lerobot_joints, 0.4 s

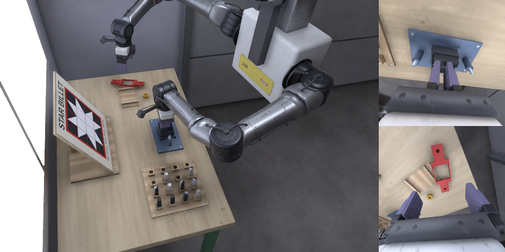R joints 112 72 -125 105 93 -75 67, 465 -453 139, 0 0 -100, -60 -80 0, 94. L joints 80 7 -93 93 80 -86 72, 458 -73 86, 0 0 -100, -25 -97 0, 12. Torso joints 337. Camera 862 683 1034, -38 -55 -75, -86 51 7
{"right_j1.pos": 112.5, "right_j2.pos": 72.1, "right_j3.pos": -124.8, "right_j4.pos": 104.5, "right_j5.pos": 93.2, "right_j6.pos": -75.4, "right_j7.pos": 66.9, "right_grip.pos": 100, "left_j1.pos": 79.9, "left_j2.pos": 7.0, "left_j3.pos": -93.4, "left_j4.pos": 93.1, "left_j5.pos": 79.8, "left_j6.pos": -86.0, "left_j7.pos": 72.0, "left_grip.pos": 13, "t1.pos": 337.3}

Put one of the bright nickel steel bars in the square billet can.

{"right_j1.pos": 112.5, "right_j2.pos": 72.1, "right_j3.pos": -124.8, "right_j4.pos": 104.5, "right_j5.pos": 93.2, "right_j6.pos": -75.4, "right_j7.pos": 66.9, "right_grip.pos": 100, "left_j1.pos": 79.9, "left_j2.pos": 7.0, "left_j3.pos": -93.4, "left_j4.pos": 93.0, "left_j5.pos": 79.8, "left_j6.pos": -86.0, "left_j7.pos": 72.0, "left_grip.pos": 25, "t1.pos": 337.2}
